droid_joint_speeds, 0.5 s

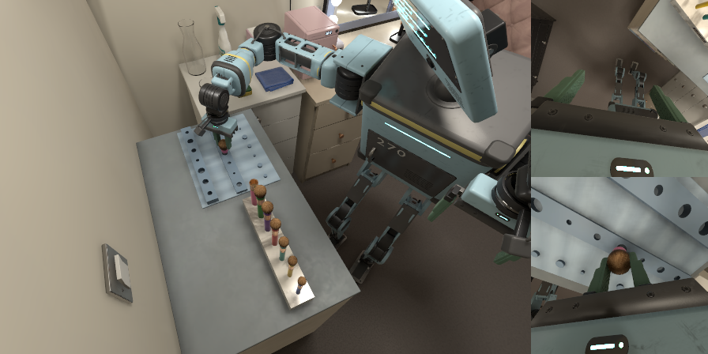R joints 104 92 -84 109 89 -85 -2, 378 -524 70, 0 0 -100, 32 -95 -1, 32. L joints 147 43 -83 114 125 -106 78, 362 180 342, 0 0 -100, 0 -100 0, 110. Torso joints 430. Base. Camera 758 58 818, -41 -40 -82, -69 73 -1

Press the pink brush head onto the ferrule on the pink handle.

[0.16, -0.36, 0.28, 0.18, 0.14, -0.42, 0.54, 1.00, 0.00, 0.00, 0.00, 0.00, 0.00, 0.00, 0.00, 0.00, 0.000, 0.000, 0.000, 0.000]
